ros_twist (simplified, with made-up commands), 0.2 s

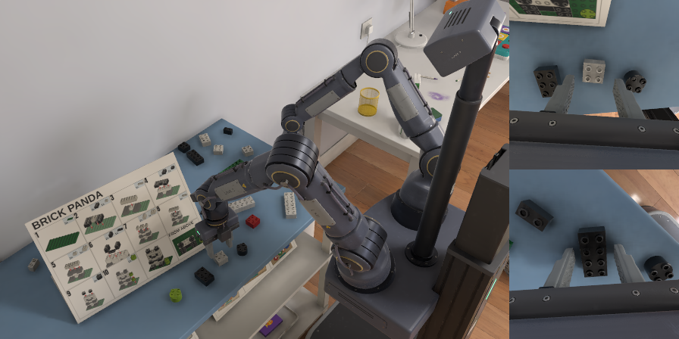R 470 -36 20, 0 0 -100, -73 -68 0, 51. L 396 365 58, 0 0 -100, -20 -98 0, 51. Base. Camera -312 936 1193, 51 -52 -68, -73 -68 -3

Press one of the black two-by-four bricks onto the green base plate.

right_twist: {linear: {x: -0.002, y: 0.004, z: 0.002}, angular: {x: -0.01, y: 0.01, z: 0.00}}
right_gripper: {position: 0.011}
left_twist: {linear: {x: 0.000, y: 0.000, z: 0.000}, angular: {x: 0.00, y: 0.00, z: 0.00}}
left_gripper: {position: 0.051}
cmd_vel: {linear: {x: 0.000, y: 0.000}, angular: {z: 0.00}}
